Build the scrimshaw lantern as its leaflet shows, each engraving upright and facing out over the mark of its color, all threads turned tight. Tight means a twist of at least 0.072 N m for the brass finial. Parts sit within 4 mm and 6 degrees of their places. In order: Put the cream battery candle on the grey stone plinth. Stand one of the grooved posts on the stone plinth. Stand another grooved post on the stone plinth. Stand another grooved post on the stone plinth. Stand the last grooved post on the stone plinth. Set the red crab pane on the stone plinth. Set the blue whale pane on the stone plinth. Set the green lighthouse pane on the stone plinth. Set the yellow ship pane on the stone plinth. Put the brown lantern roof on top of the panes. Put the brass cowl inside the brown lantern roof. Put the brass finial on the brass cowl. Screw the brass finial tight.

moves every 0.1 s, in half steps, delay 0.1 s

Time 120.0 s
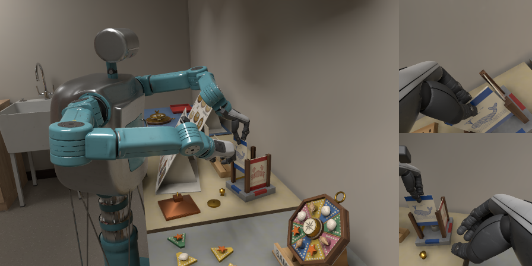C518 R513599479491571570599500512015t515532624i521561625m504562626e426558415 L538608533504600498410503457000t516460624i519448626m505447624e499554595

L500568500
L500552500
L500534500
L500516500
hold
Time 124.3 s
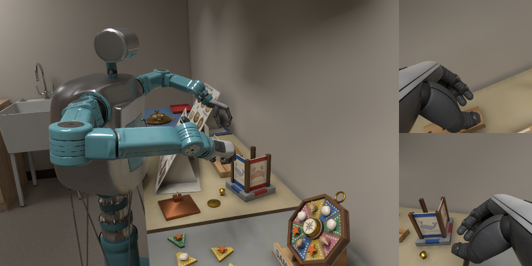C518 R513599479491571570599500512015t515532624i521561625m504562626e426558415 L526613624512591461404501471023t515472625i521434625m504434625e436563683

L449510611488506497500
L449510611488506497500
L449510609486506499500e415510490
L451510605488506499500e429522488
L455510594488506497500
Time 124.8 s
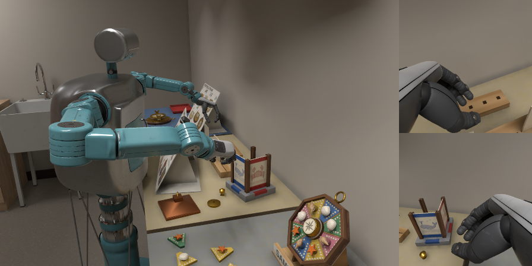C518 R513599479491571570599500512015t515532624i521561625m504562626e426558415 L512615653513585449403500475023t515472625i521434625m504434625e410565682

L464508572490504499500
L476504547494504500500
L489502523
L496502508500502500500
hold
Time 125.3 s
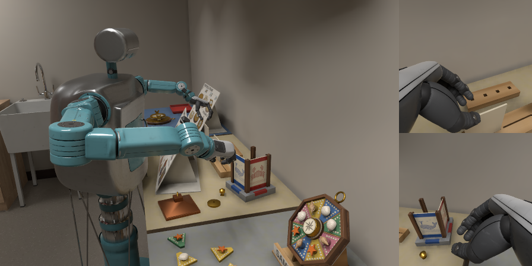C518 R513599479491571570599500512015t515532624i521561625m504562626e426558415 L505617667512582444402500478023t515472625i521434625m504434625e405569680

hold
L501512490
L505526482
L505536476
L505540474
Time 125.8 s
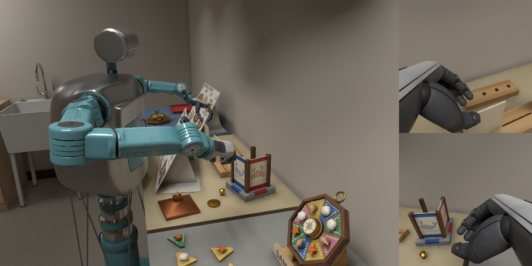C518 R513599479491571570599500512015t515532624i521561625m504562626e426558415 L506620665512582444402500479023t515472625i521434625m504434625e406569681

L505538474
L505530478
L503518488
hold
hold
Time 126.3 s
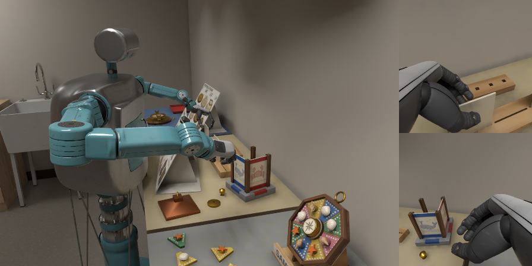C518 R513599479491571570599500512015t515532624i521561625m504562626e426558415 L507628660512582444402500479023t515472625i521434625m504434625e408569681

hold
Lt500494500i500505500m500505500
hold
Lt500494500i500505500m500505500
Lt500495500i500505500m500505500
Lt500495500i500505500m500505500
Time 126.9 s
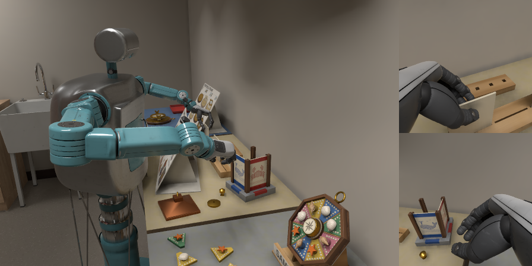C518 R513599479491571570599500512015t515532624i521561625m504562626e426558415 L507628660512582444402500479010t515465625i521440625m504440625e408569681

Lt500495500i500505500m500505500
Lt500495500i500505500m500506500
Lt500495500i500506500m500506500
Lt500496499i500503499m500502499
Lt501488496i499506497m500503498
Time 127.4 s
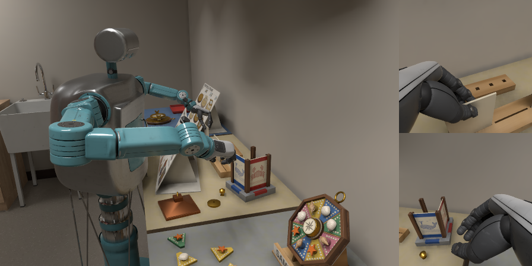C518 R513598479491571570599500512015t515532624i521561625m504562626e426558415 L507628660512582444402500479000t515461625i522446626m504446626e408569681

Lt502481492i499510495m501505497
Lt502480491i499512494m501506496
Lt502480492i499513495m501508496
Lt504480492i498513495
Li498510496
hold
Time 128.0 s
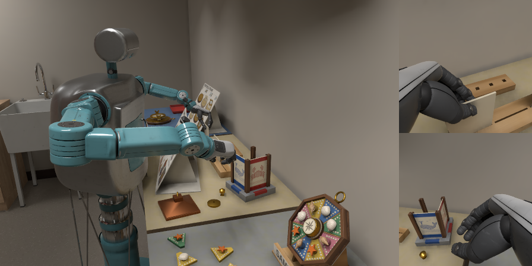C518 R513599479491571570599500512015t515532624i521561625m504562626e426558415 L507628660512582444402500479000t515459624i522447625m505446625e408569681

hold
hold
Lt504481492
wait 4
L500486500
L500470500
L502460498
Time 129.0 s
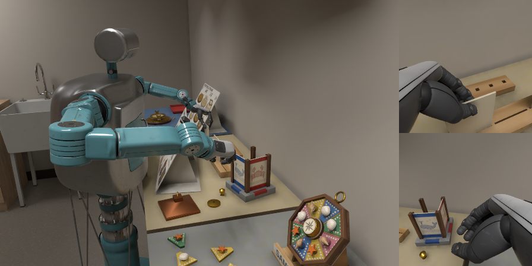C518 R513599479491571570599500512015t515532624i521561625m504562626e426558415 L507625660512582444402500479000t516459624i521446625m505446625e407568681

L508456492
L523450471500498500500e510490503
L540444450500496500500
L553440433498496500500
L560440425498496500500
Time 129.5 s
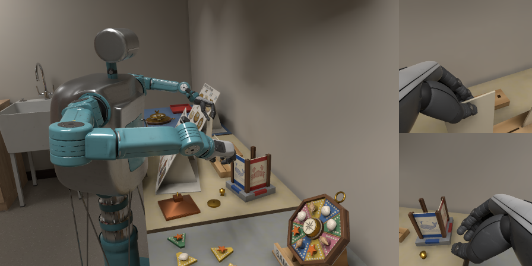C518 R513599479491571570599500512015t515532624i521561625m504562626e426558415 L513613652513582444403500477000t516459624i521446625m505447625e410566682

L562442421500494500500
L564442419500494500500
L564442417498494498500
L564442417498492498500
L562446415
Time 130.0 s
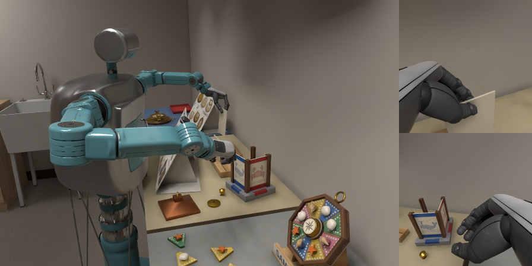C518 R513599479491571570599500512015t515532624i521561625m504562626e426558415 L530597631516582444404500472000t516459624i521446625m505447625e430561683

L560450411498494500500
L555456407498492500500
L551462401500492498500e602474461
L545468398500494498500
L541474394500494498500
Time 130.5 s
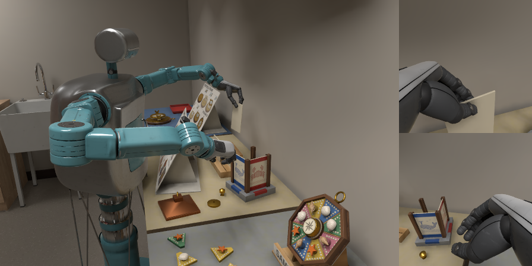C518 R513599479491571570599500512015t515532624i521561625m504562626e426558415 L545585605520581445406500467000t516459624i521446626m505447625e457557676

L537484390498494500500
L532488386498492500500
L526494385500492498500
L524498385500494498500e574484412
L524502385498494498500e567486405
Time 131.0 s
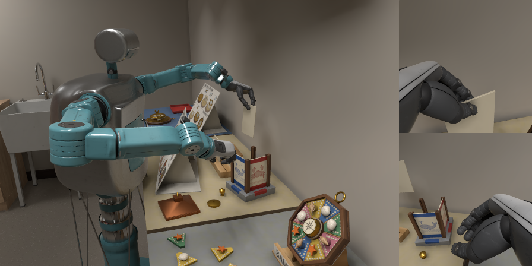C518 R513599479491571570599500512015t515532624i521561625m504562626e426558415 L554582575523581446408500461000t516459624i521446626m505447625e482552658

L522504387498494498500e559490401
L519510399500494500500e547494406
L516510415500494500500
L511516441
L506520466
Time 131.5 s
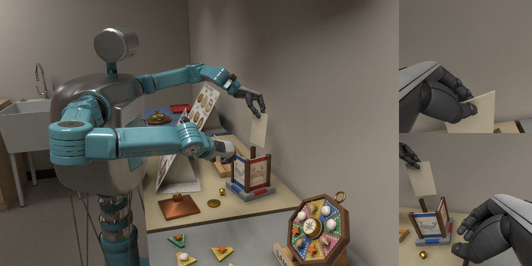C518 R513598479491571570599500512015t515532624i521561625m504562626e426558415 L559584547526580447410500456000t516459624i521446626m505447625e497550630

L503514486
hold
hold
hold
L500502500502502494500
L498506500505502490500
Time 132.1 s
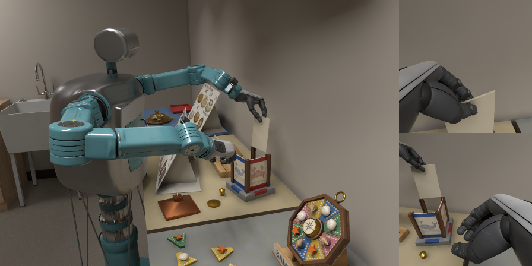C518 R513598479491571570599500512015t515532624i521561625m504562626e426558415 L560586546526580447410500456000t516459624i521446626m505447625e497551628

L496506500507504490500
L496504498507504490500
hold
L500502500502502498500
hold
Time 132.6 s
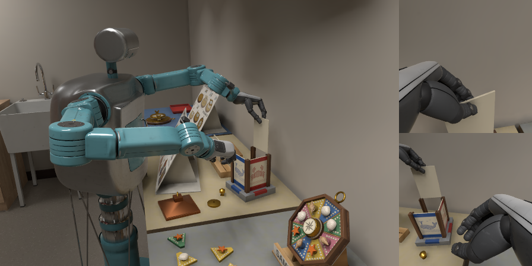C518 R513599479491571570599500512015t515532624i521561625m504562626e426558415 L559587546532580450410510458000t516459624i521446626m505447625e497552629

hold
hold
L500502500502498498500
hold
L500500500500500500500
hold
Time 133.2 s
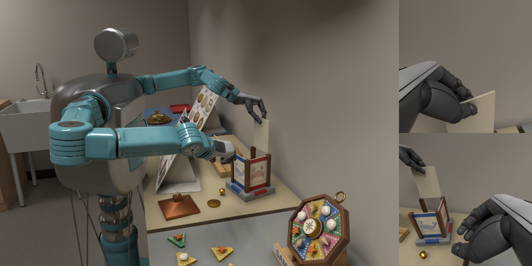C518 R513599479491571570599500512015t515532624i521561625m504562626e426558415 L559588546533581451410511458000t516459624i521446626m505447625e497552628

hold
hold
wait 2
L500504500
L500508500
L500508500
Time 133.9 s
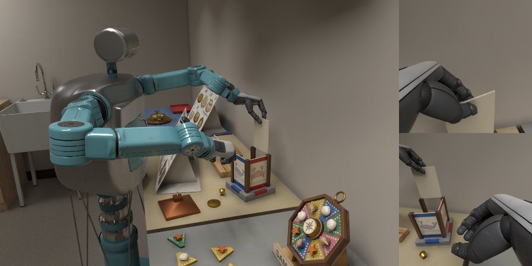C518 R513598479491571570599500512015t515532624i521561625m504562626e426558415 L559588546532581450410511459000t516459624i521446626m505447625e497552629

L500508500
L500508500
L500508500
hold
hold
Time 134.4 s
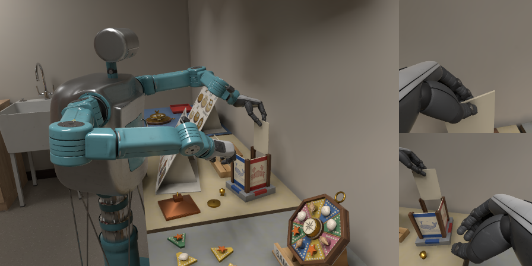C518 R513599479491571570599500512015t515532624i521561625m504562626e426558415 L559590546532581450410511459000t516459624i521446626m505447625e498554629

hold
L500520500
L500544500e502518498
L500564500e502526498
L500572498e502534498
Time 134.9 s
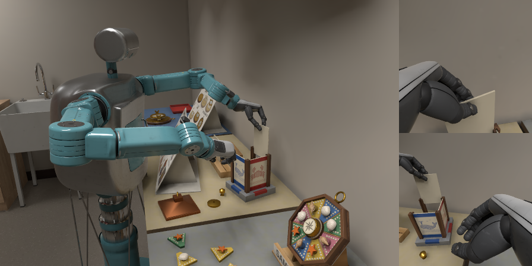C518 R513598479491571570599500512015t515532624i521561625m504562626e426558415 L559596546532581450410511459000t516459624i521446626m505447625e498556628

L498578498e502542496
L500578500e502542494
L500574500e500540494
R500500500 L500568500e498538494
L500552500e498528494
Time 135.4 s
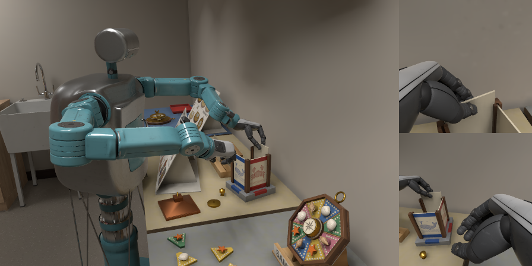C518 R513598479491571570599500512015t515532624i521561625m504562626e426558415 L559617545532581450410511459000t516459624i521446626m505447625e498566627

L500534502
L498516500
hold
L500500500
hold
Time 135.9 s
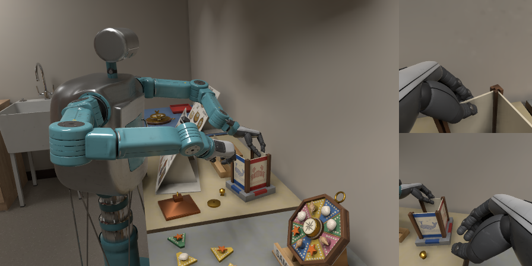C518 R513599479491571570599500512015t515532624i521561625m504562626e426558415 L559623546532581450410511459000t516459624i521446626m505447625e498571626

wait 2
Lt502490497i499506498m500504499
Lt499500500i500501500m500501500
Lt500501500i500499500m500499500
Lt500501500i500498500m500498500
Lt500501499m500497499
Lt500502500i500497500m500497500
Lt500507500i500494500m500494500
Li500495500
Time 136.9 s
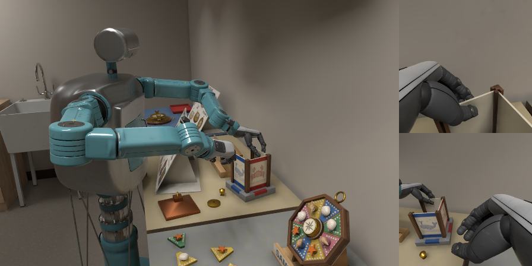C518 R513599479491571570599500512015t515532624i521561625m504562626e426558415 L559623546532581450410511459007t516463624i521441626m505442625e498571626

hold
Lt499502500
hold
hold
Lm499500500
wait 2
L495480512t500504500i500496500m500496500
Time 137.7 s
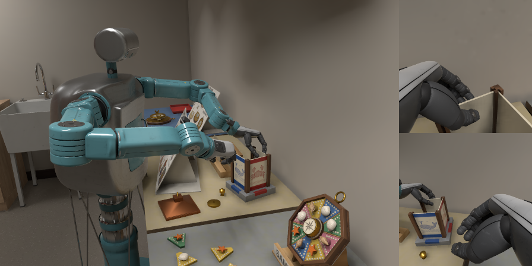C518 R513599479491571570599500512015t515532624i521561625m504562626e426558415 L559623546532581450410511459015t515468624i521438626m504439625e498571626

L487458523
L483430529
L484418533506502502500e492444536
L488450549528512509500t500501500m500499500
L491496565551520515500
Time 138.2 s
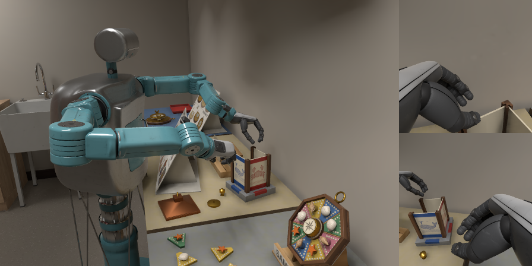C518 R513599479491571570599500512015t515532624i521561625m504562626e426558415 L556608553531583453409512460023t515472624i521434626m504435626e496563633

L492522575559526521500
L488532575557530525500
L482532577555534527500e491470514
L476530577554538529500e489470517
L472526576550540532500
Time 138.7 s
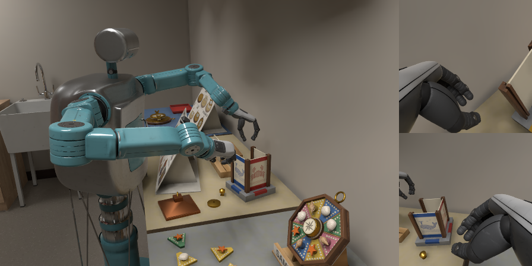C518 R513599479491571570599500512015t515532624i521561625m504562626e426558415 L551615575505600497400505492023t515472624i521434626m504434626e494553639

L468522574544544536500
L466516572540548538500
L465512570536550538500
L463508564530552539500
L463504562524554539500
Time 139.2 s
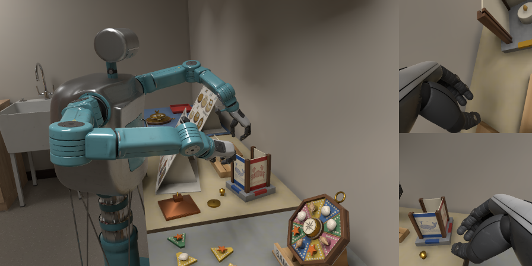C518 R513599479491571570599500512015t515532624i521561625m504562626e426558415 L540620597480589541413465533023t515472624i521434626m504434626e490549645

L465500558518558539500e487496521
L465498554512560539500e487494519
L466494548506560540500
L468492546502562538500
L468494542496564536500
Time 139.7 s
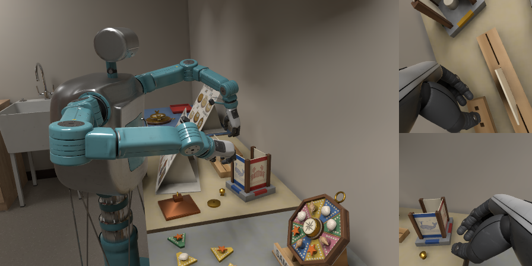C518 R513598479491571570599500512015t515532624i521561625m504562626e426557415 L532619611478577560453438563023t515472624i521434626m504434626e487548650

L472492537490564533500
L474490531486562531500
L475490527481560527500
L477490523475562525500
L479490521469564522500e485504519
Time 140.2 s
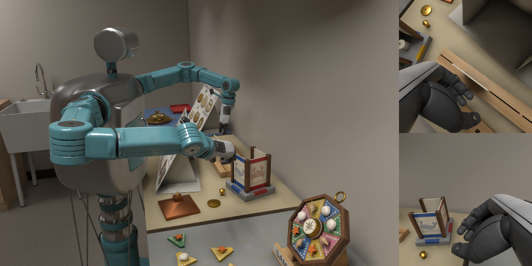C518 R513599479491571570599500512015t515532624i521561625m504562626e426558415 L524616620493582556520446582023t515472624i521434626m504434626e482552657

L481488517465564518500
L483486511461564514500
L482486507455562512500
L484484503450562506500
L486482499448560501500
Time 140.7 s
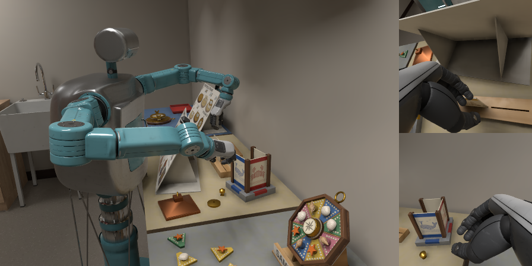C518 R513599479491571570599500512015t515532624i521561625m504562626e426558415 L520613621507598520571481568023t515472624i521434626m504434626e478555662

L486480495446558497500
L488476493441556491500
L490478491439552487500e485510515
L494500490445544487500e487510511
L496524490453536486500
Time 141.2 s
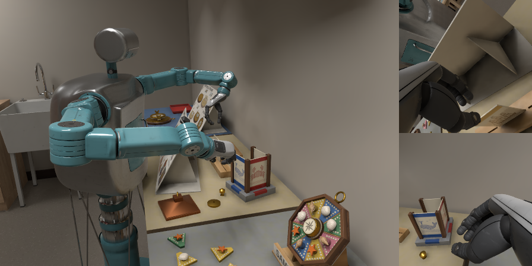C518 R513599479491571570599500512015t515532624i521561625m504562626e426558415 L517608618511594468594500534023t515472624i521434626m504434626e474558666

L498540494472520491500
L498542498
L498526500
hold
L500502500
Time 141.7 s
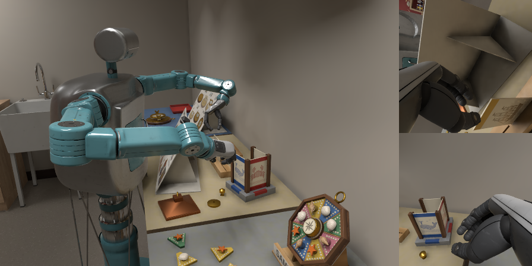C518 R513599479491571570599500512015t515532624i521561625m504562626e426558415 L516616616511587451598500522023t515472624i521434626m504434626e473562667

hold
L500502498
L502514492
L503528486
L505536480
L507540476500500498500
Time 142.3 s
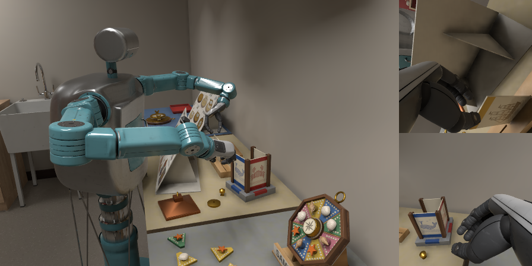C518 R513599479491571570599500512015t515532624i521561625m504562626e427558415 L517621613510587451598501522023t515472624i521434626m504434626e474564665

L507540478
L505534482
L501518490
L500506498
L500500500
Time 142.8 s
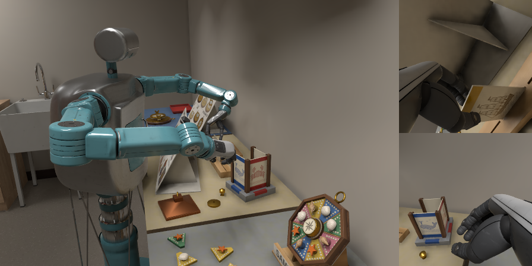C518 R513599479491571570599500512015t515532624i521561625m504562626e427558415 L518628609511587451598500522023t515472624i521434626m504434626e477567663

hold
Lt500497500i500505500m500503500
Lt500494500i500507500m500506500
Li500507500
Lt500495500i500507500m500506500
Lt500495500i500507500m500506500
Lt500495500i500508499m500506500
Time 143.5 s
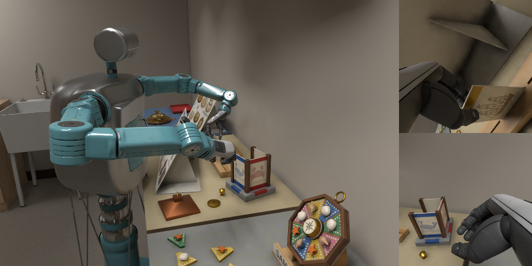C518 R513599479491571570599500512015t515532624i521561625m504562626e426558415 L518628609511587451598500522009t515466625i521443626m504441626e477567663

Lt500495500m500506500
Lt500495500m500505500
Lt500495499i500504499m500501499
Lt501488495i499509496m500502497
Lt502482492i498513494m501505496
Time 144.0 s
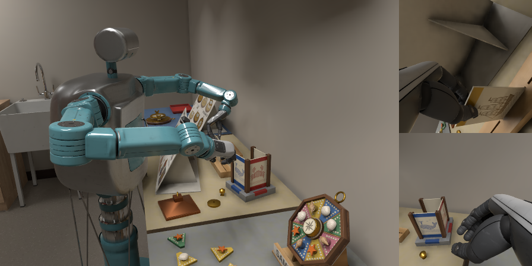C518 R513599479491571570599500512015t515532624i521561625m504562626e426558415 L518628609511587451598500522000t515462625i521447626m504447626e477567663

Lt502481492i498514494
Lm501506498
Li500514494
hold
hold
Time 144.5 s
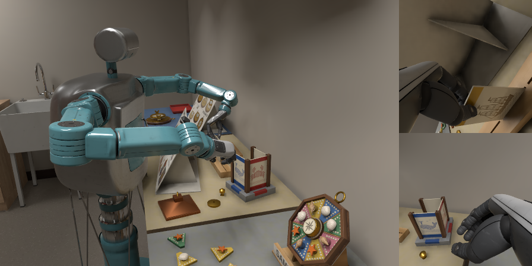C518 R513599479491571570599500512015t515532624i521561625m504562626e426558415 L518628609511587451598500522000t515461624i521449625m505448625e477567663

Lt503481492i498510496
hold
hold
Lt502482493
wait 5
L500486500
L500470500
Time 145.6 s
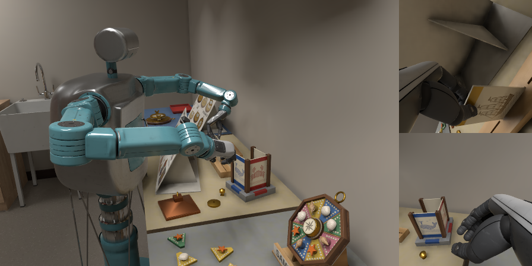C518 R513599479491571570599500512015t515532624i521561625m504562626e426558415 L518628609511587451598500522000t515461624i521448626m505448625e477567663

L500458498500498500500e496480506
L502452494500494500500e496478506
L509438478500482500500e490476508
L514424461500466500500e492474508
L517414447500456500500e490472508
